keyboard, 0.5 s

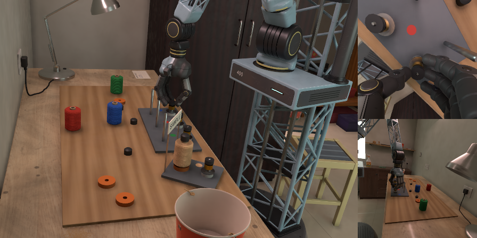R 34 540 1377, 0 100 0, -90 0 43, 21, tips 0 -23 176, 30 17 177, 0 22 178, -30 18 177. Camera 623, 4 41 91, 99 -11 0

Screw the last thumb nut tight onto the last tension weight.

> d1 w1 e52 x15
